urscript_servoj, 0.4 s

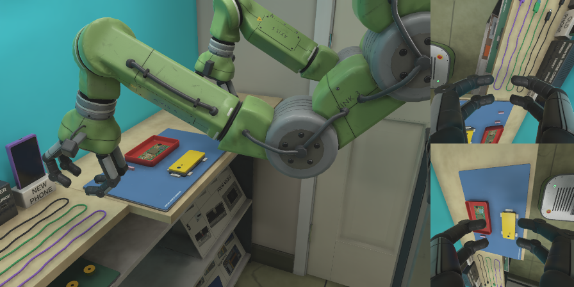R joints -15 -34 62 94 131 132 -34, 439 -103 988, 29 8 -95, -96 1 -29, 47, tips 18 -32 131, 18 32 131, -18 31 131, -18 -32 131. L joints 13 -29 62 86 137 124 -40, 476 293 977, 32 8 -95, 90 28 32, 25, tips 18 21 131, 18 -21 131, -18 -20 131, -18 21 131. Torso joints 781. Camera 13 702 1325, 40 -81 -43, -90 -43 -2
servoj([-0.2588, -0.5899, 1.0784, 1.6456, 2.2920, 2.3115, -0.5874]) # right
rq_move(159) # right
set_thumb([0.018, -0.032, 0.131]) # right
set_index([0.018, 0.032, 0.131]) # right
set_middle([-0.018, 0.031, 0.131]) # right
set_ring([-0.018, -0.032, 0.131]) # right
servoj([0.2351, -0.5131, 1.0877, 1.5009, 2.3834, 2.1680, -0.6970]) # left
rq_move(204) # left
set_thumb([0.018, 0.021, 0.131]) # left
set_index([0.018, -0.021, 0.131]) # left
set_middle([-0.018, -0.020, 0.131]) # left
set_ring([-0.018, 0.021, 0.131]) # left
set_torso([0.781])

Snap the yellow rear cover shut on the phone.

halt
